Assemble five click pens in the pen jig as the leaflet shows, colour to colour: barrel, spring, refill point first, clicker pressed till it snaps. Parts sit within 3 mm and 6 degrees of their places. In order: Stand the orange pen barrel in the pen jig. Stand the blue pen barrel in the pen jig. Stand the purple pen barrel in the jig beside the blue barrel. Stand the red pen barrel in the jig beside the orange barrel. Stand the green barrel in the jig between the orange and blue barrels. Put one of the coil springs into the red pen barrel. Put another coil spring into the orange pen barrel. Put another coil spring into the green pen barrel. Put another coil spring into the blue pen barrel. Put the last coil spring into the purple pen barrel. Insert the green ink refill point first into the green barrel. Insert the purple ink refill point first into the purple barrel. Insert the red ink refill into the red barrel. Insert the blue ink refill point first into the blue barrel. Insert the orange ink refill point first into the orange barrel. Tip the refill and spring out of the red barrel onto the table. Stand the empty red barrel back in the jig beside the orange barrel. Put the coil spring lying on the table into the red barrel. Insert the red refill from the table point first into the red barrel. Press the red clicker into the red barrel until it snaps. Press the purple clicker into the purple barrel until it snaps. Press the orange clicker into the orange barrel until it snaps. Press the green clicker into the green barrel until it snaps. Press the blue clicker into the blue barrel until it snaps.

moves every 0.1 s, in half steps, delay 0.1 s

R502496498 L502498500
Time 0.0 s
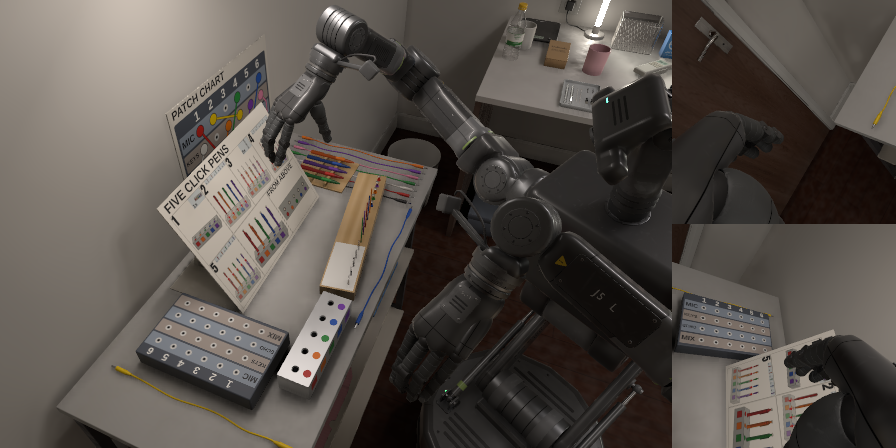C545 R484642448500600500420500440096t515488623i521606624m504606625r487607622l472604602e544637513 L533651342500600500579500561096t515512623i521394624m504394625r487393622l472396602e608621302

R504490501 L504490501e490512499
R506474503500500502500e501482504 L506472501500500502500e478522501
R508456503e505464507 L506454501e471522504
R506448501e507446505 L506448501e472516512
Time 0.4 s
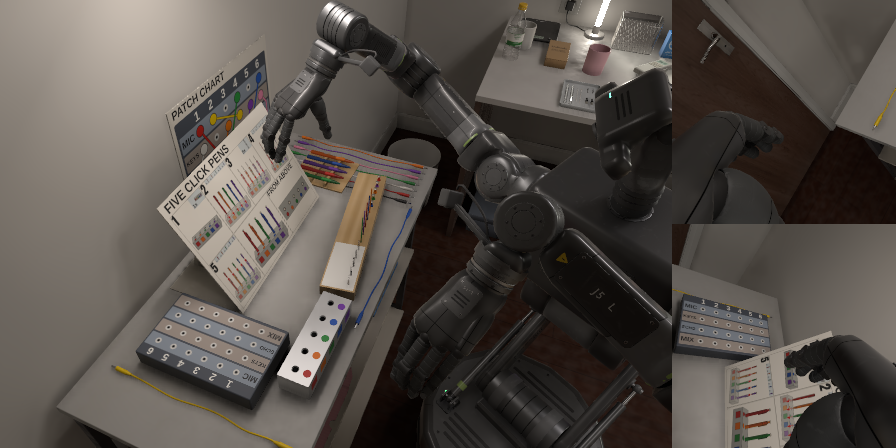C545 R484639448500600500420499440096t515488623i521606624m504606625r487607622l472604602e544636513 L533648342499600500580500561096t515512623i521394624m504394625r487393622l472396602e606623301

R502454498e508444503 L504458501e472518514
R499466496e504456503 L500472498e472526516
R497484495500500498500e498480500 L497490495500500498500e470538516
R499498496e496498499 Le478530511
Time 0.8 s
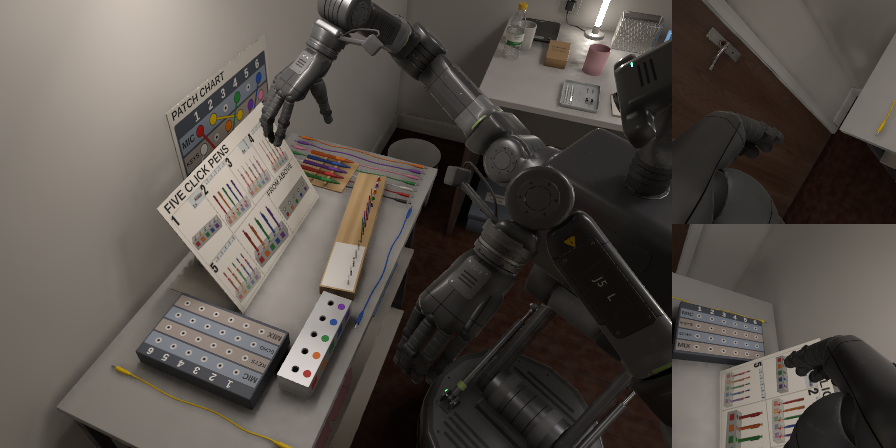C545 R485631448499600500420499440096t515488623i521606624m504606625r487607622l472604602e546625514 L533640342499600500579501561096t515512623i521394624m504394625r487393622l472396602e601627304

Re498504500
hold
hold
hold
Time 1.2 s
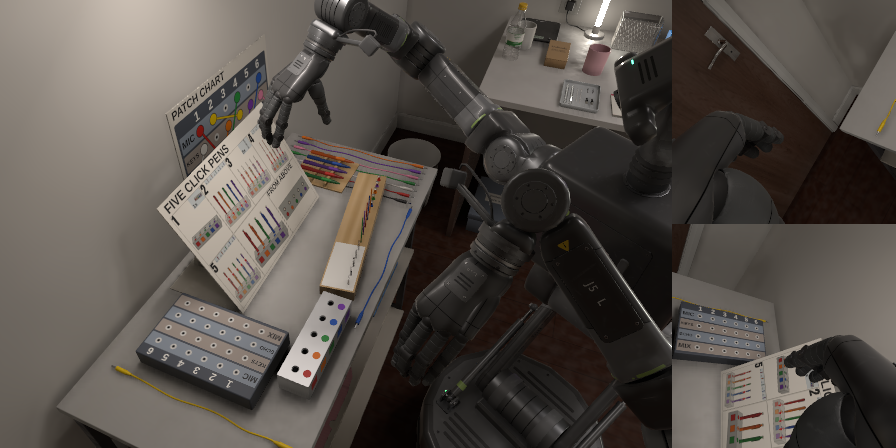C545 R484632448501600500420500440096t515488623i521606624m504606625r487607622l472604602e545624514 L533641342500600500579500561096t515512623i521394624m504394625r487393622l472396602e598631305

B497498497
B489493490
B477485480
B465478469
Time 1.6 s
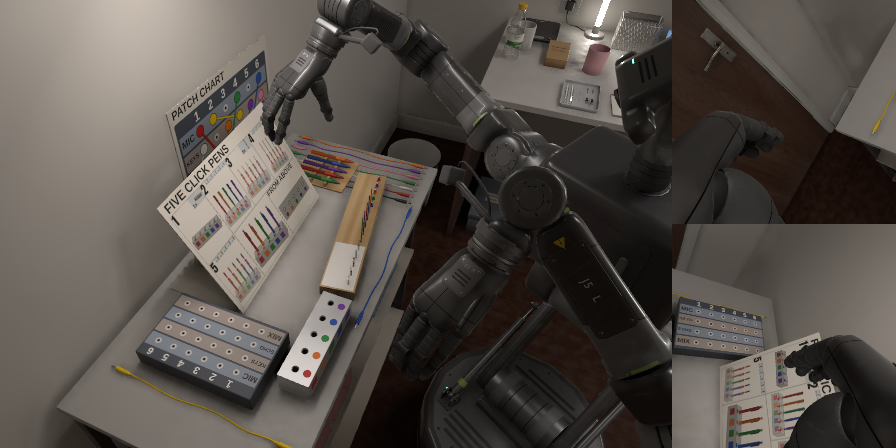C545 R485632450501600500419501441096t515488623i521606624m504606625r487607622l472604602e547624517 L532641344500600501580499560096t515512623i521394624m504394625r487393622l472396602e598631307

B456473461
B452470457
B449468456
B450469456
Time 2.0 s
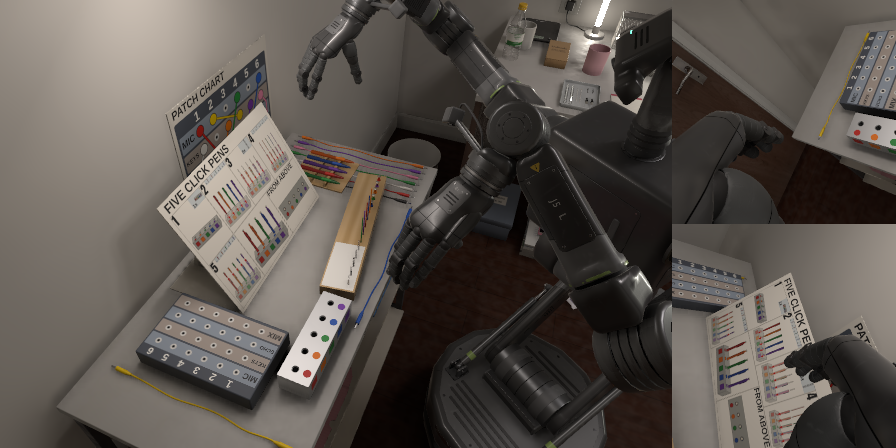C545 R499631488500600499413500450096t515488623i521606624m504606625r487607622l472604602e567625545 L534640377500600500586500550096t515512623i521394624m504394625r487393622l472396602e594630331

B454472460
B463477467
R501496492 B473483476
B485490486
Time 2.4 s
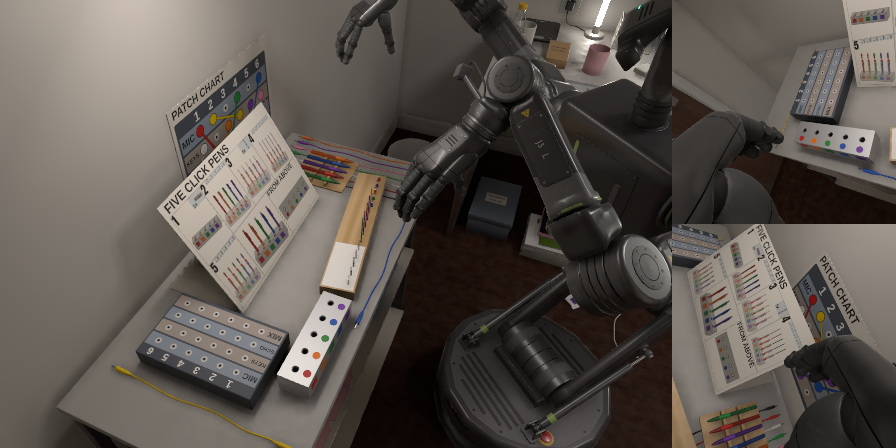C545 R520631527500600499408500462096t515488623i521606624m504606625r487607622l472604602e593624573 L541640413500600500592500539096t515512623i521394624m504394625r487393622l472396602e594631357

hold
hold
hold
hold
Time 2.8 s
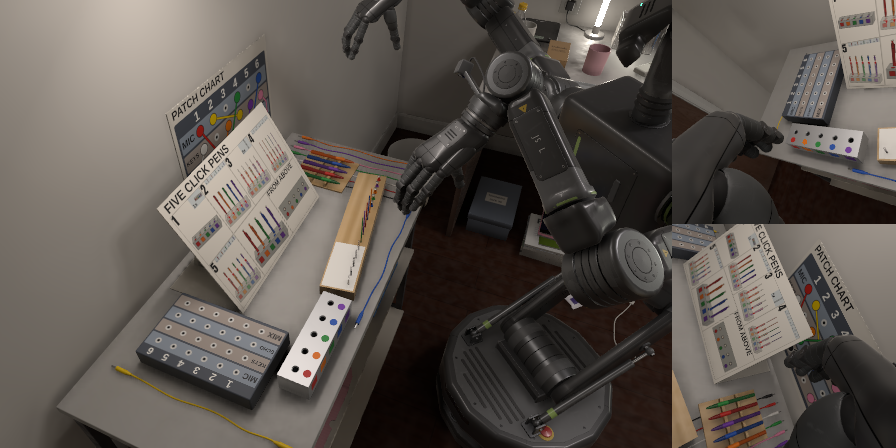C545 R522631530501600500407500463096t515488623i521606624m504606625r487607622l472604602e598623578 L540641415500600500593500538096t515512623i521394624m504394625r487393622l472396602e595631362

hold
hold
hold
hold
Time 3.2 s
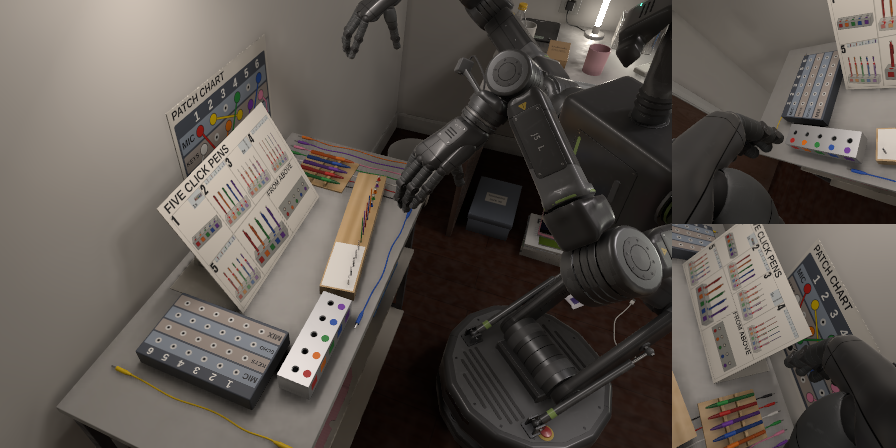C545 R522631531500600499407500463096t515488623i521606624m504606625r487607622l472604602e598624578 L541640416500600500593500538096t515512623i521394624m504394625r487393622l472396602e594631363

hold
Ri499500500m500495500r500499500
Ri497500500m500471496r500482501l500495503
Ri495500500m501447477r501452490l503467506
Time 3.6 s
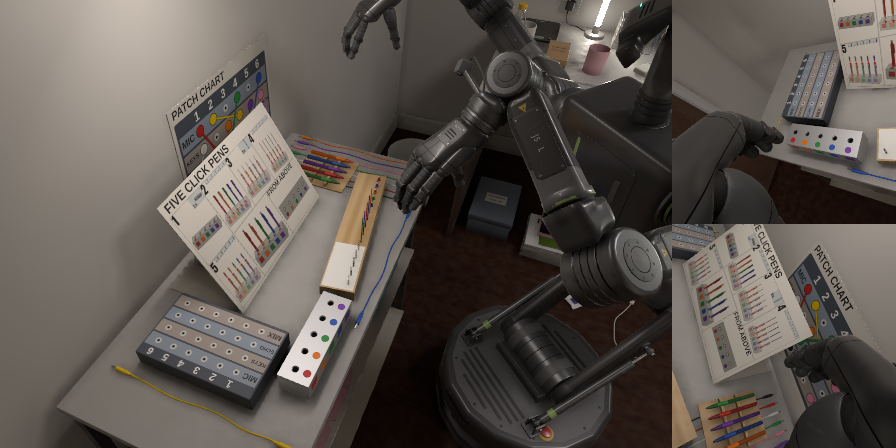C545 R522631531500600500407500463096t515488623i520606624m504602625r487605622l472604602e598624578 L541641415500600500593500538096t515512623i521394624m504394625r487393622l472396602e594631362

Rm502449460r502438461l507440489
Ri497500500m502471456r502458450l507444459
Rm501490473r501485463l502473455
Rr501499482
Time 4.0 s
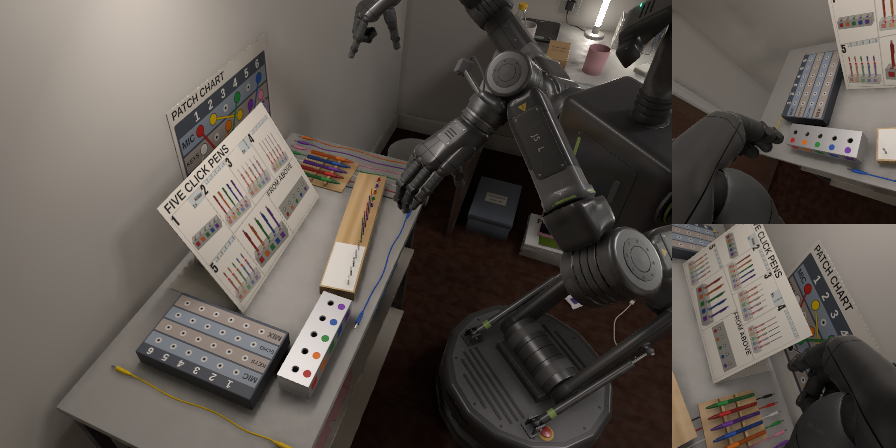C545 R522631531500600500407500463072t515488623i516605624m506545580r489540578l479538578e598624578 L541641416500600500593500538096t515512623i521394624m504394625r487393622l472396602e594631363

Rm500499497l501501493
Rr500500495l501500496
Rr500500498l501500498 Li499500500m500505500r500501500
Rl500500498 Li497500500m500529496r500518501l500505503
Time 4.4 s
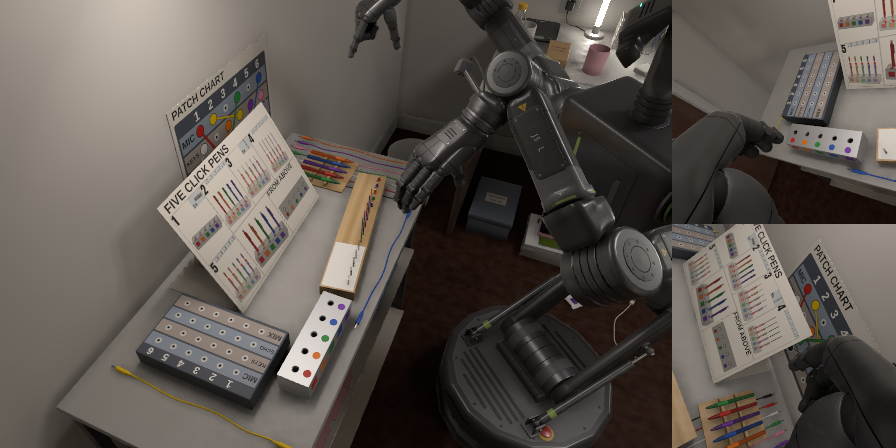C545 R522631531500600500407500463071t515488623i515605624m506543575r490540567l479539562e598624578 L541641416500600500593500538096t515512623i521394624m504394625r487393622l472396602e594631362

Rl500500499 Li496500500m501553477r501548490l503533506
Li496500500m502551460r502562461l507560489
Li497500500m502529456r502542450l507556459
Lm501510473r501516460l502527455
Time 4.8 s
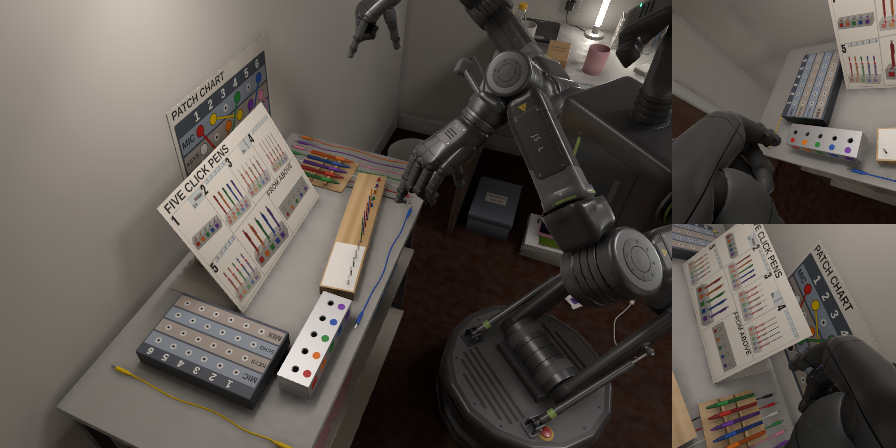C545 R522631531500600500407500463071t515488623i515605624m506543574r490540566l479539560e598624578 L541641416500600500593500538076t515512623i517395624m505447602r488445608l476433607e594631362

Lm500501490r501502482l501505474
Lm500501497
R500498500t500502501i500494502 Lt500498501i500502501r500500497l501499496
R493510507500494502500t500507501i500488501 L499508490506498501500t500493501i500507501e508502485
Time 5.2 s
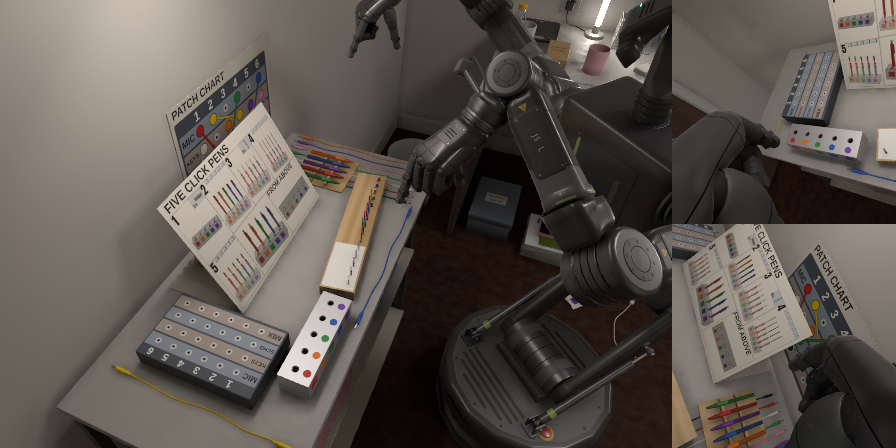C545 R522631531500600500407500463071t515488623i515605624m506543574r490540566l479539560e598624578 L541641416500600500593500538071t515512623i515396624m506456575r490460568l479462563e594631362

R480526515497488504500t500512501i500486501 L495522479514498504500t500488501i500512501l500499497e517508468
R466546528495482503500t500514501i500489500 L488538466524496505500t500486501i500513497e530516446
R455560536495476505500i500490500 L484548455529494506500i500511491e537532434
R448574541495470507500i500488500 L481556447535494507500i500512484e542558429
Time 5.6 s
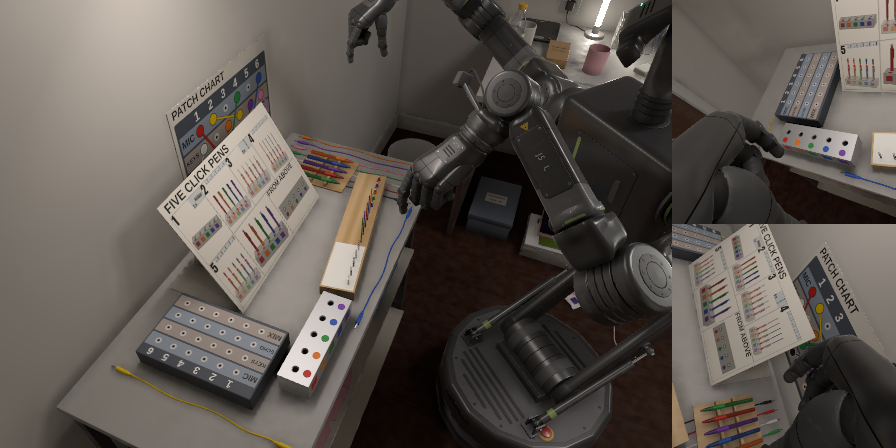C545 R517638535498600498411497455049t515502627i515589626m506543574r490540566l479539560e595631579 L539646412498599511592498539049t515498627i515412624m506457574r490460566l479461560e597632356

R444580541493468507500t500503498i500489500 L481562445539494507500t500499497i501511486
R446590539493466507500t500508500i500488500 L480564443539492507500t500495493i501510492
R452594538495466507500t500511500i500488500 L482564443539492509500t500490485i501510498
R459600535495466507500t500511500i500487500 L482566441539492509500t500490484i501511499e552596459
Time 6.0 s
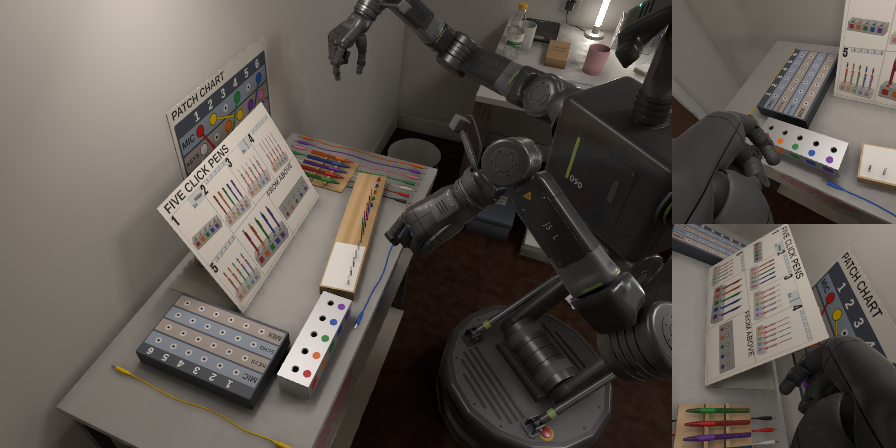C545 R506655543495599491423490436034t515509625i515574626m506543574r490540566l479539560e584656575 L534658402492593535590491542035t516492621i516426608m506457574r490460566l478461560e606646343

R463600533495468507500t500510500i500494500 L482566443539492509500t501491489i502511500
R465602532495468507500t500510500i500494500 L480568443539492507500t501491495i501505500
R466604530495466509500t500511500 L480568443539494507500t501490499i500504500
R466600528495468509500t500512500 L481568445539494509500t501490500
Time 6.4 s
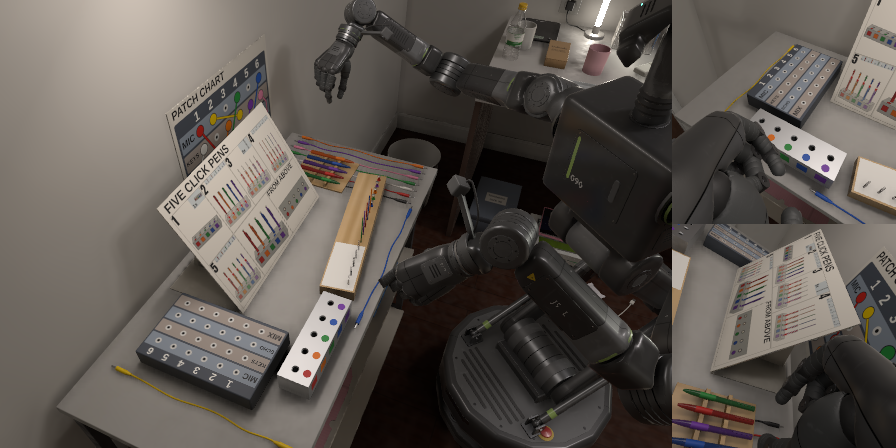C545 R498676550493599486440484421016t515522625i515564626m506543574r490540566l479539560e580668570 L530671392485580558589484544017t517479607i518437608m506457574r490460566l478461560e617664336

R468600528495468507500t500509498i501489497m500500499r500500499l500500499 L481568445539492509500t501491500i500502500
R472588524497474506500t500501500i500499500m500501500r500500499l501500500 L481568445539492509500t500499499i500503499
R479576517497480506500t500501500i500502500r500499500l501500500 L479568445541492508500t501495496i502509495m500499498r500499498l501500498
R489556509499488504500r500500501 L481570447541492508500t500499500i500500499m500499500r500499500l501500500
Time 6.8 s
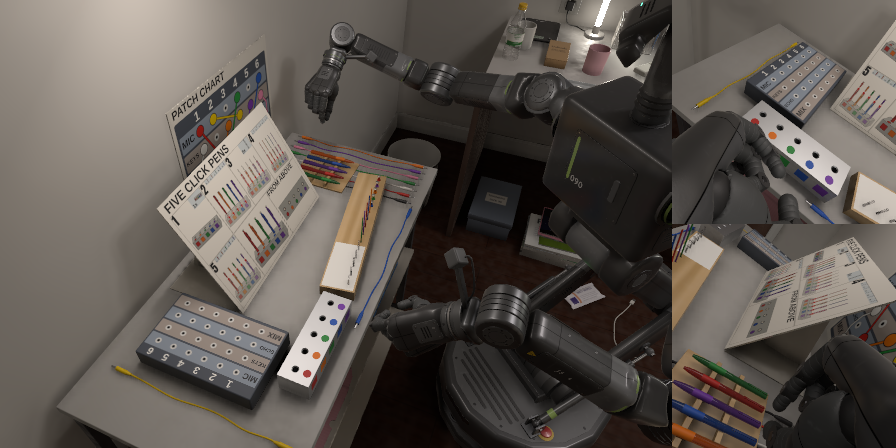C545 R491695555492598480458478412005t515531624i516558625m506544574r490540566l479539559e573672564 L525684382478560577588478543007t517471606i518440607m506457574r490460566l478461560e627677333

R497540504500494502500t500502500 L481570447539492509500t500497501i499497502m500500501
R502518502m500499500 L481568447537492509500i499495503r500500501l500500501
L481566447539492509500
L479568447539492507500
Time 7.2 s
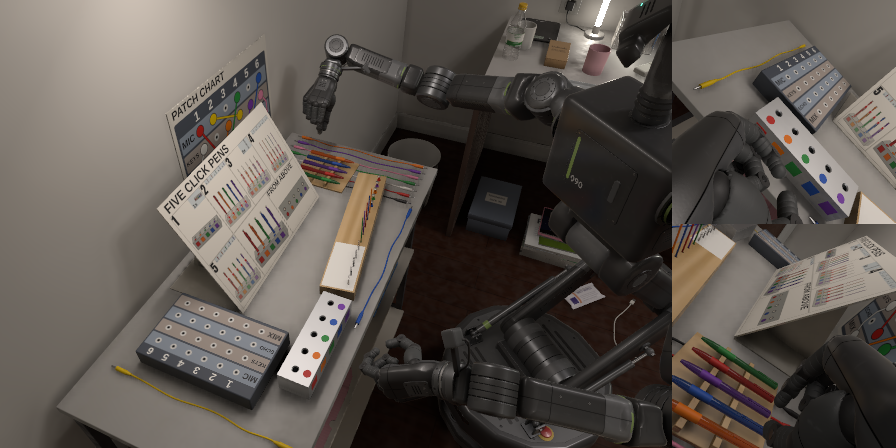C545 R490702556491597479462477411005t515532624i516561625m506544574r490540566l479539560e570673561 L521696373472540587587472540004t517467607i518439608m506457574r490460566l479461560e633689336

L479570449539492507500
L482562455533492507500
L487552464529492506500
L492536473522494505500
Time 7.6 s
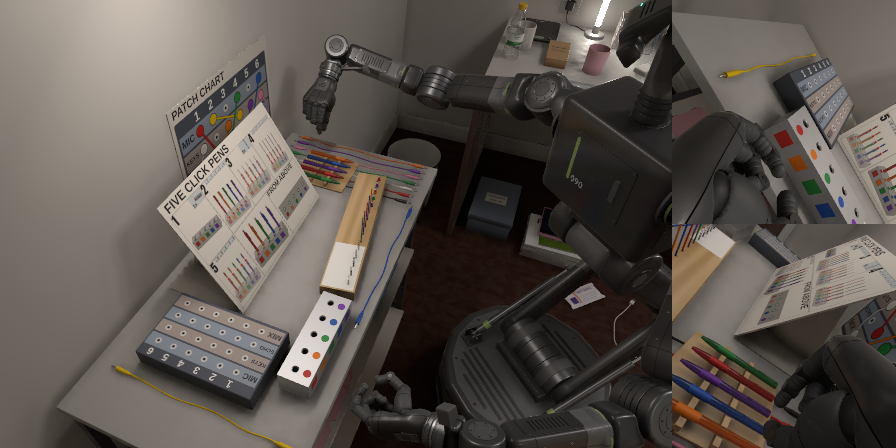C545 R490703556491597479462477411004t515532624i516561625m506543575r490540567l479539560e570673561 L516709363466514593587466537004t517467607i518439608m506457575r490460566l479461560e631698345

L495526481514498504500
L497512490508498503500
hold
hold
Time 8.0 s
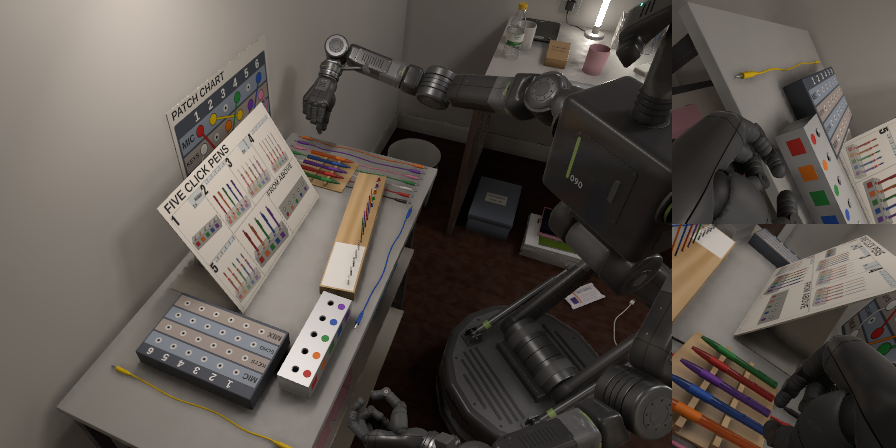C545 R490703556491597479462477411004t515532624i516561625m506543575r490540567l479539560e570673561 L514714359464502593587464535004t517467607i518439608m506457575r490460566l479461560e627700350

hold
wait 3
R505494497 L504496499
hold
L504496499
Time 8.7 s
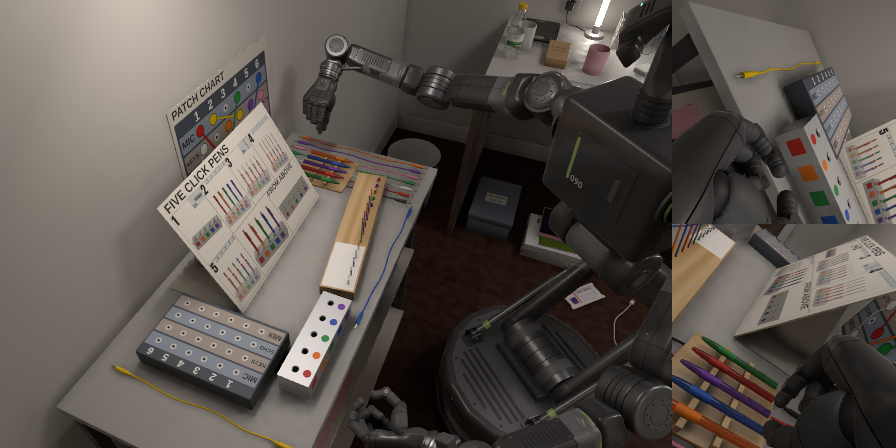C545 R490702556491597479462477411004t515532624i516561625m506543575r490540567l479539560e570673561 L514714359463502593587464535004t517467607i518439608m506457575r490460566l479461560e627700350

R504496499
hold
hold
R502514500
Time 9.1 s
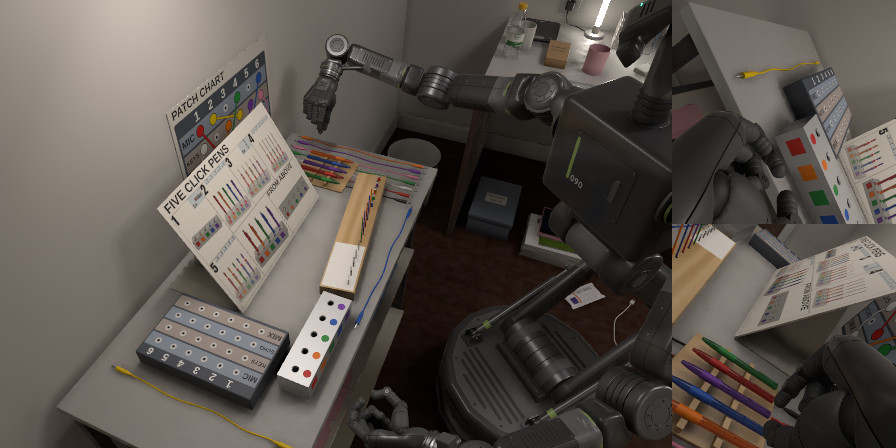C545 R490702556491597479462477411004t515532624i516561625m506543575r490540567l479539560e570673561 L514714359463502593586464535004t517467607i518439608m506457575r490460566l479461560e627701349

R502532502
R501550504
R499556504
R501556504
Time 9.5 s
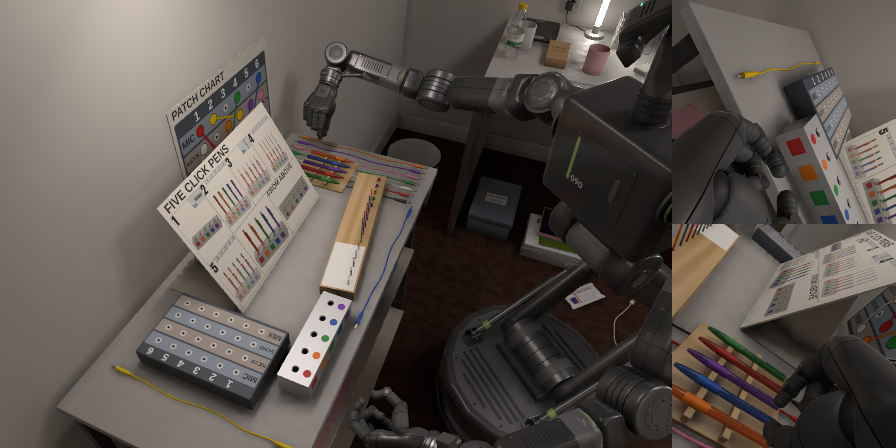C545 R490710556491597479461477411004t515532624i516561625m506543575r490540567l479539560e570675560 L514714359463502593586464535004t517467607i518439608m506457575r490460566l479461560e627701349

R500548500
R500538498502500502500
R501530496
R501526494
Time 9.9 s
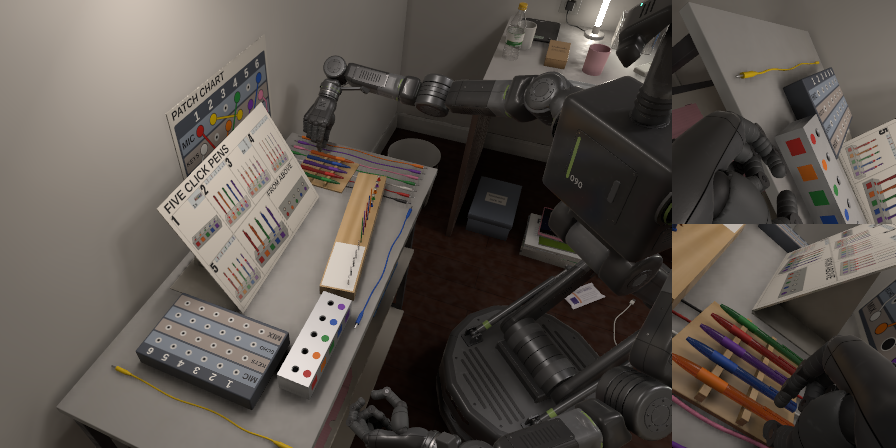C545 R490719557491597479462477410004t515532624i516561625m506543575r490540567l479539560e569677558 L514714359463502593586464535004t517467607i518439608m506457575r490460566l479461560e627701349

R501522494
R501512494
hold
hold
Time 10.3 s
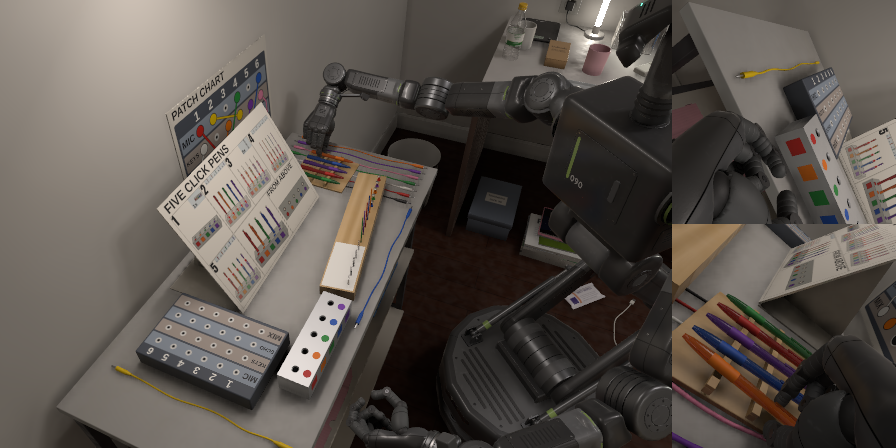C545 R489724556491597479462477410005t515532624i516561625m506543575r490540567l479539560e569679557 L514714359463502593586464535004t517467607i518439608m506457575r490460566l479461560e627701349

hold
Rt500503500i500498500
R502498498500500498500t500505500i500496500
Rt499500500
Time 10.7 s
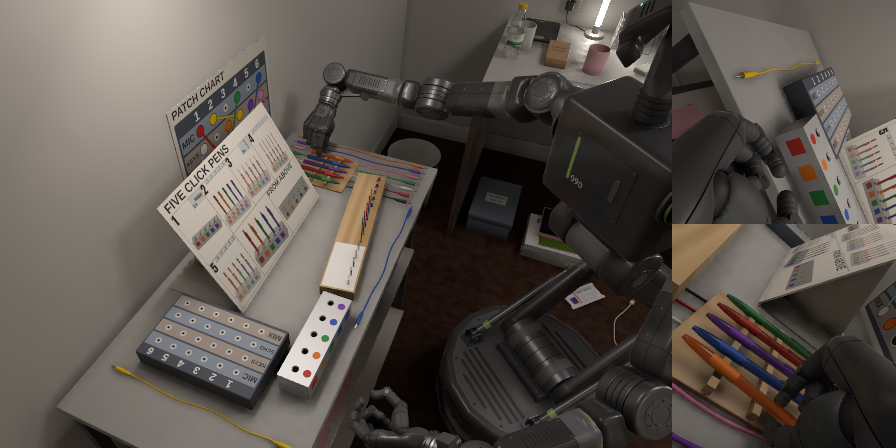C545 R489723556491597480462477410003t515533625i516560625m506543574r490540567l479539560e569679557 L514714359463502593586464535004t517467607i518439608m506457575r490460566l479461560e627701349

Rt500499500i501496500
Rt500505499i500497499m500500499r500500499l500500499
R502496500t501509498i501496499m500500497r500500497l500500498
R502486500l500500497
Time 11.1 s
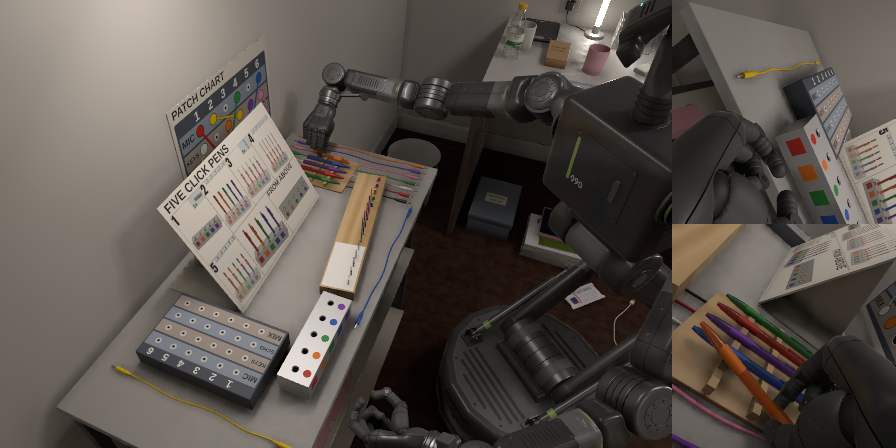C545 R489724556491598480462478410002t515534625i516558625m506543574r490540566l479539559e568678556 L514714359463502593586464535004t517467607i518439608m506457575r490460566l479461560e627701349

R502472498i501495498m500500497r500500497
R504462499500500502500i501494498m500500497r500500497l500500498
R504458499501500504500m500500497r500500497l500500498
R503448490505500511500
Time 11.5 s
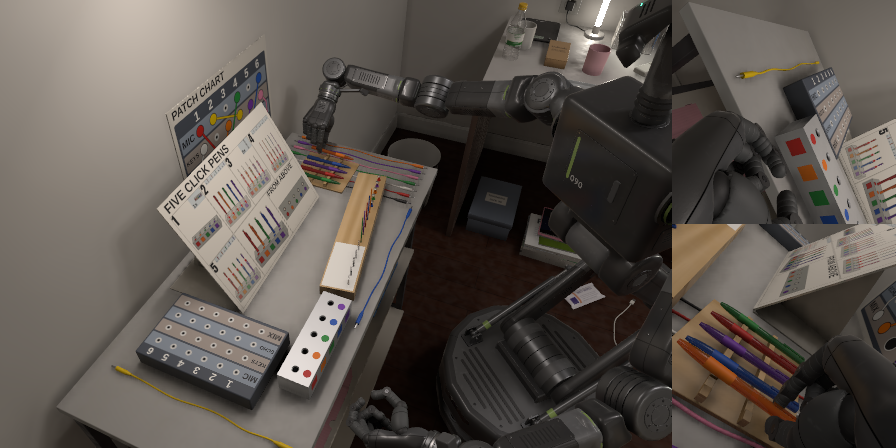C545 R489719556491597480462478410000t515536624i516558625m506544570r490540562l479539556e569678557 L514714359463502593587464535004t517467607i518439608m506457575r490460566l479461560e627701349

R504438474506500515500m500500497r500501498l500501498e540508534
R506440440509500519500e550520533
R506450410509500523500
R507454390511500526500
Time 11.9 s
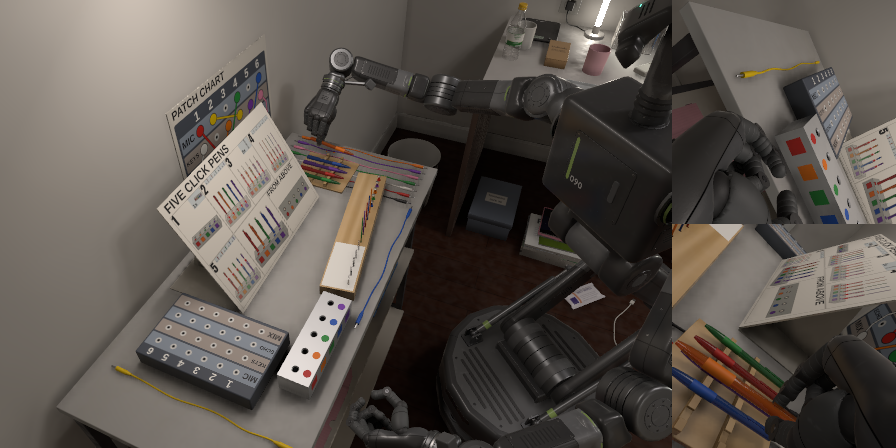C545 R489708549481597485464479409000t515536624i516558625m506544567r490541560l478540554e576680563 L515714359463502593586464535004t517467607i518439608m506457575r490460566l479461560e628701349

R508456386511500526500
R506456386509500525500
R506458386509500525500
R506458386511500526500
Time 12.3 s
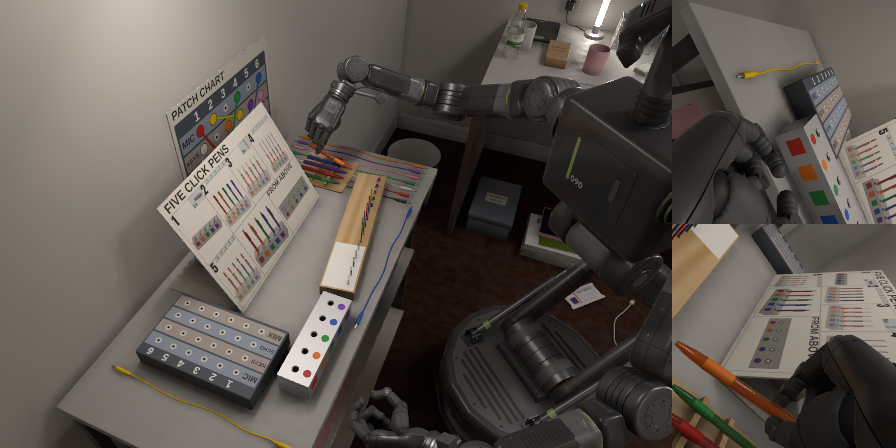C545 R489700527464593493467480408000t515536624i516558625m506544567r490541560l478540554e582685564 L514714359463502593586464535004t517467607i518439608m506457575r490460566l479461560e627701349

R505458388511500526500
R505456388509500525500
R505456388508500527500
R505458388510500528500
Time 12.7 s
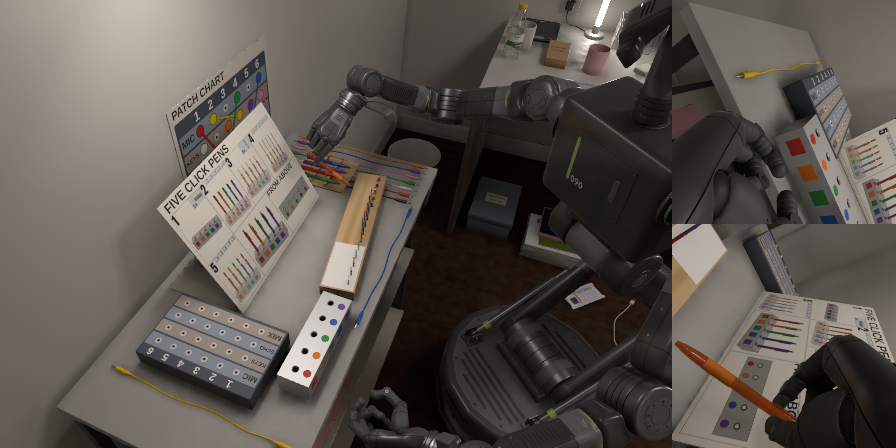C545 R489692504449586500470482406000t515536624i516558625m506544567r490541560l478540554e580687561 L514714359463502593587464535004t517467607i518439608m506457575r490460566l479461560e627701349

R505460390511500526500
R505458388511500526500
R505460388511500526500
R506464386511500526500
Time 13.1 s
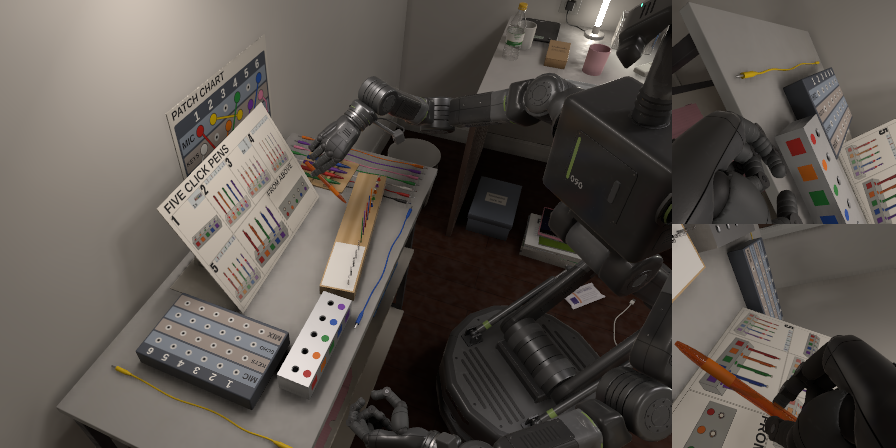C545 R489684482434575506473484405000t515536624i516558625m506544567r490541560l478540554e571689552 L514714359463502593586464535004t517467607i518439608m506457575r490460566l479461560e627701349

R506470386511500526500e454522409
R506478384511500526500
R504484383511500526500t502505498m500501500r500501499
R504486381510502528500
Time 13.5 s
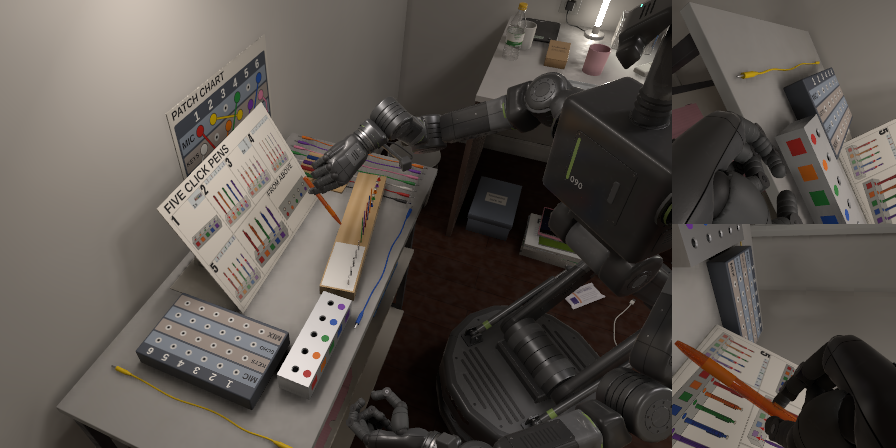C545 R488679463424564511475487404000t515536624i516558625m506544567r490541560l478540554e562693535 L514714359463502593586464535004t517467607i518439608m506457575r490460566l479461560e628701349

R504490383510502528500
R504492383511500526500
R504492383513500526500
R504490385513500526500
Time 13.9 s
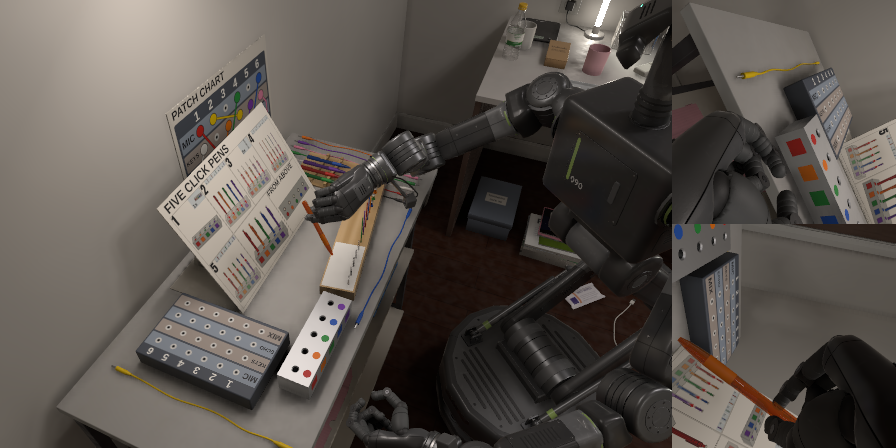C545 R488677439414549516476490403000t516536624i516558625m506544566r490542559l478540554e557695515 L514714359463502593586464535004t517467607i518439608m506457575r490460566l479461560e628701349

R504492383511500526500
R502492383511500526500
R504492385511500526500
R504492385511500526500
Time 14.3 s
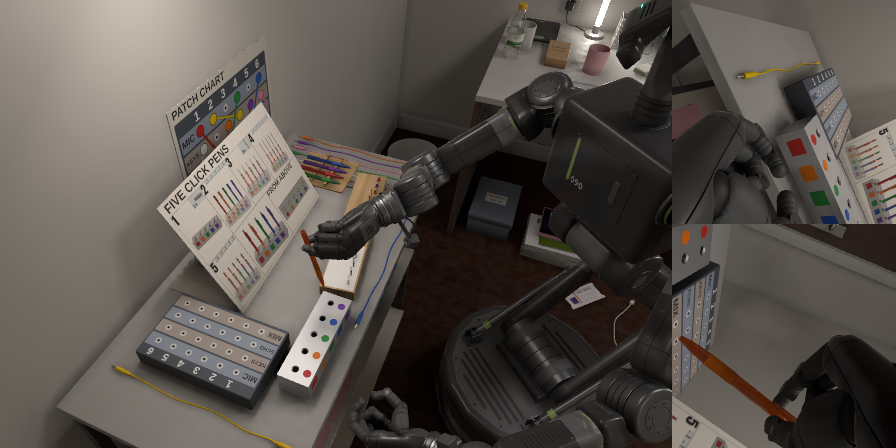C545 R488674413407530521477495403000t516536624i516558625m506544566r490542559l478540554e556694495 L515714359463502593586464535004t517467607i518439608m506457575r490460566l479461560e628701349

R502494385510498528500
R501500387510498528500
R502510399511500526500e515466421
R501536434509500521500e504470456
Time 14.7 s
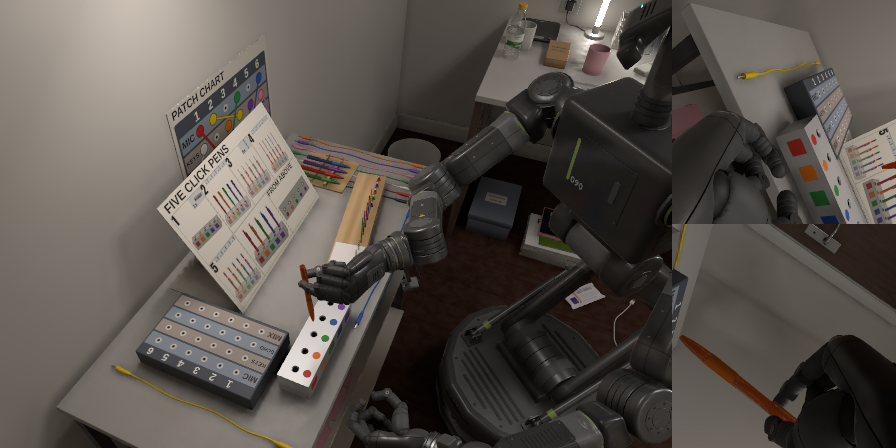C545 R488673392403513522477498403000t516536624i516558625m506544566r490542559l478540554e558690476 L515714359463502593587464535004t517467607i518439608m506457575r490460566l479461560e628701349

R498558473506500515500e495484493
R496562501503498508500e495502509
R497542506
R499520504
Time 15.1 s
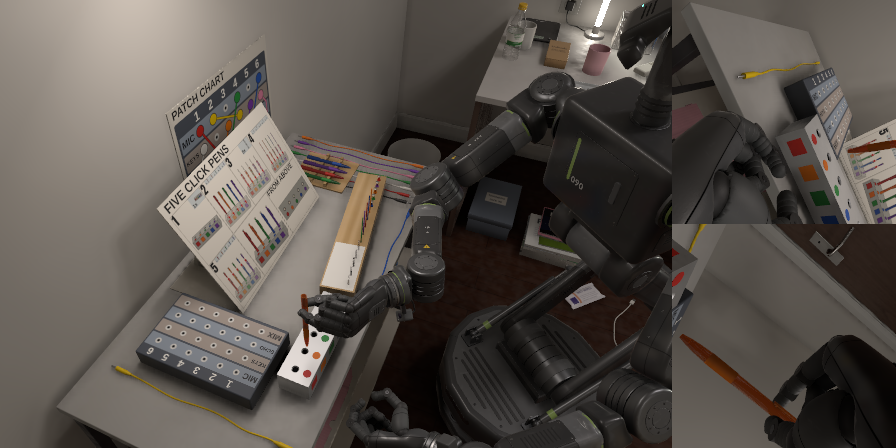C545 R488682383403500523477500403000t516536624i516558625m506544566r490542559l478540554e559687471 L515714359463502593586464535004t517467607i518439608m506457575r490460566l479461560e628701349

R502506502
hold
hold
hold
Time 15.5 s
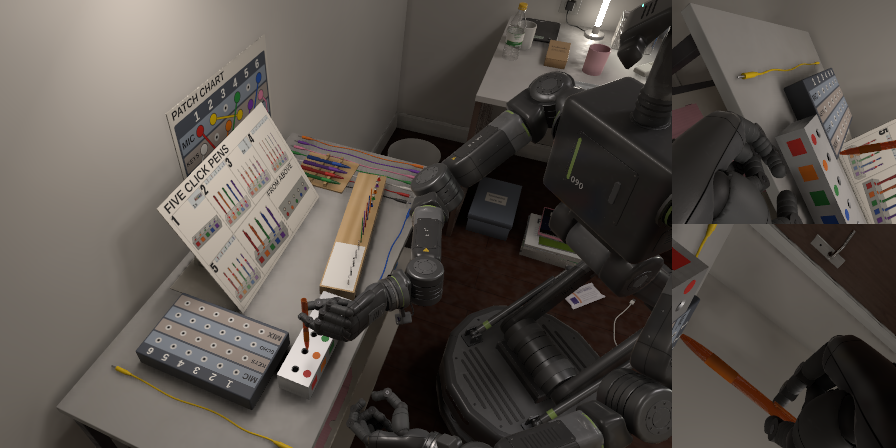C545 R488684383402500522478500402000t516536624i516558625m506544566r490542559l478540554e559688472 L515714359463502593587464535004t517467607i518439608m506457575r490460566l479461560e628701349

hold
R501498504
R501498506
R499498508
R499498506
hold
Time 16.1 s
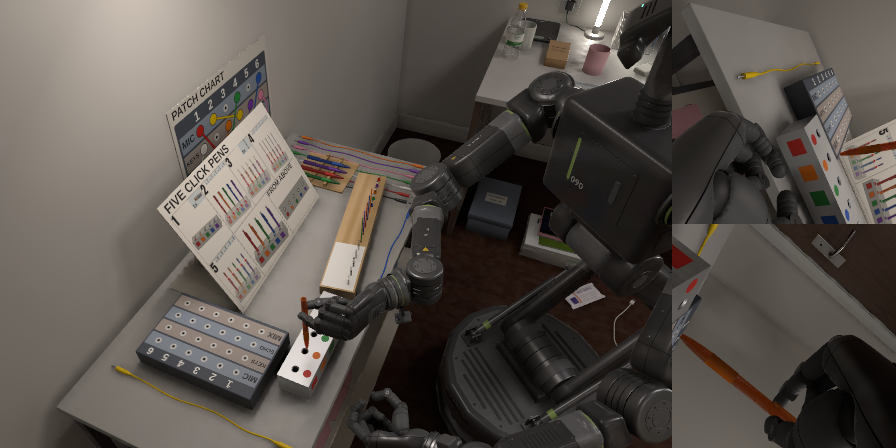C545 R488685384402500522478500402000t516536624i516558625m506544566r490542559l478540554e559688472 L515714359463502593587464535004t517467607i518439608m506457575r490460566l479461560e628701349

hold
R500506498506502501500
R500512498512502502500
R499516496514500504500
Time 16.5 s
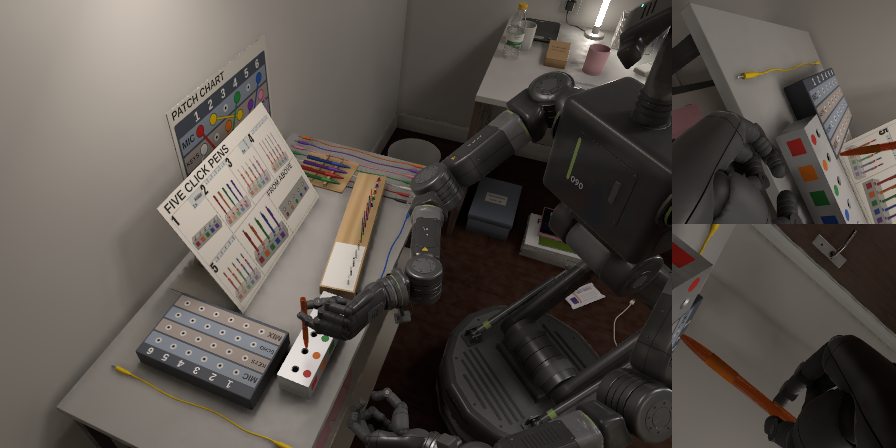C545 R487685384403500523477501403000t516536624i516558625m506544566r490542559l478540554e559688472 L515714359463502593587464535004t517467607i518439608m506457575r490460566l479461560e628701349

R498518498514500504500
R500518498
R500518500504500501500e496494497
R502522500e492490501
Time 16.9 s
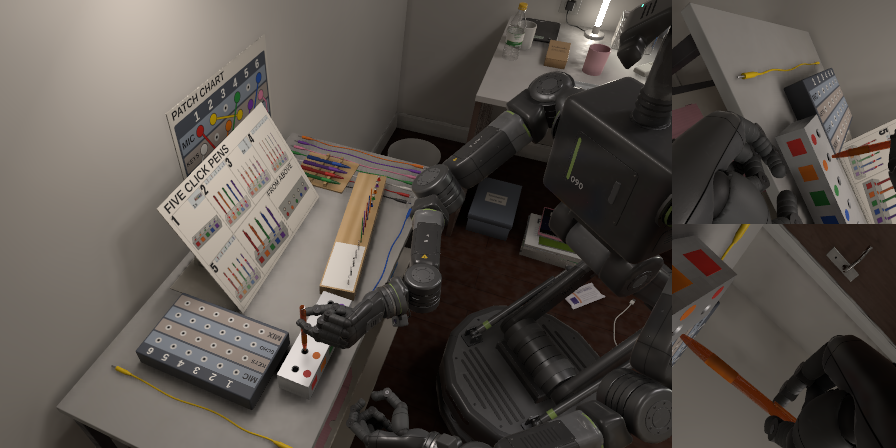C545 R487689383403496523477509403000t516536624i516558625m506544566r490542559l478540554e560688470 L515714359463502593587464535004t517467607i518439608m506457575r490460566l479461560e628701349

R499528504e496494499
R499530504
R502530502e505502497
R502518502
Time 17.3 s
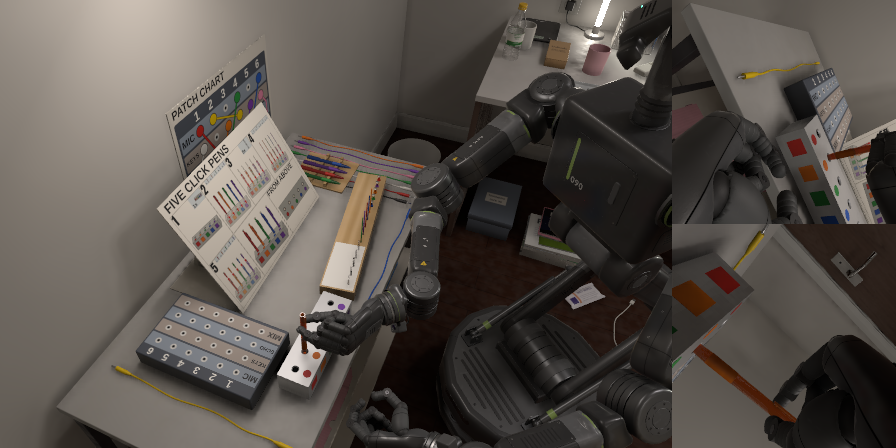C545 R487695383403496523477510403000t516536624i516558625m506544566r490542559l478540554e559687470 L515714359463502593587464535004t517467607i518439608m506457575r490460566l479461560e628701349

R502504502
hold
hold
R502504502t500502500i500497499
R502508502t501500500i500499500e496492497
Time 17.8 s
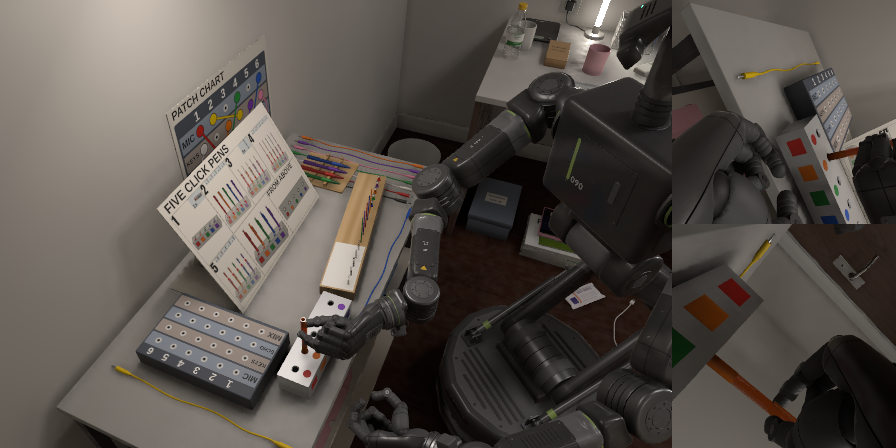C545 R487697382403496523477510403000t516536624i516558625m506544566r490542559l478540554e559687470 L515714359463502593587464535004t517467607i518439608m506457575r490460566l479461560e628701349

Rt500499500i500501500e496492497
R499498504t500499500i500502500
hold
hold
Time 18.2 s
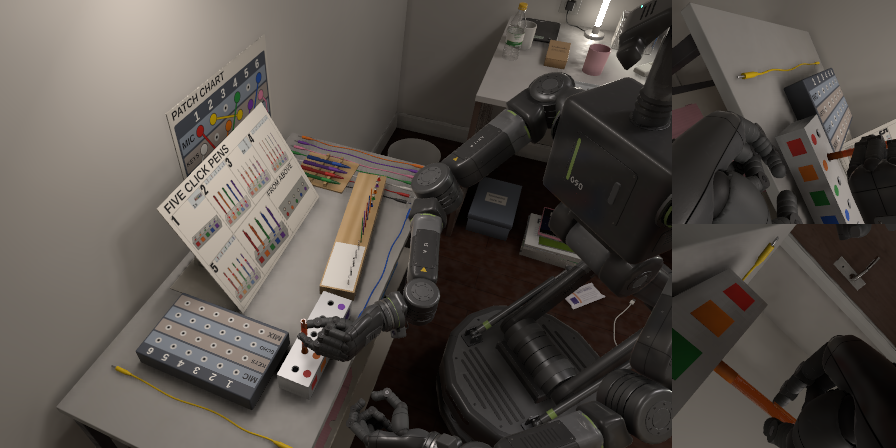C545 R487699382403496523477510403002t516534624i516559626m506545567r490542559l478540554e559686470 L515714359463502593587464535004t517467607i518439608m506457575r490460566l479461560e628701349

Ri500501500
R504498503t500499500m500499503r500500502l500499502
R520498499i499501500m500498504r500500504l500499504
R538496501500500498500t499499500m500499504
